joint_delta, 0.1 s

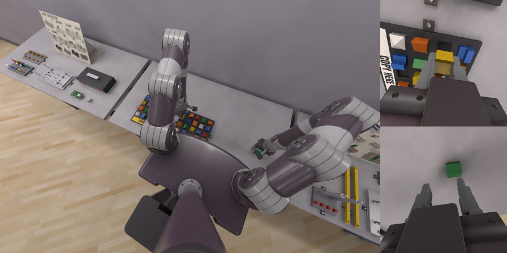R joints 20 52 23 113 -4 -8 -7, 332 -285 69, 1 1 -100, -16 -99 -1, 49. L joints 16 60 6 129 1 -15 78, 316 261 79, 0 1 -100, 100 7 0, 30. Torso joints 887. Base. Camera -7 26 887, 32 17 -93, 47 -88 0

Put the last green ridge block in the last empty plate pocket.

R533520489462542530438500 L500500500499501501499488 B500500500
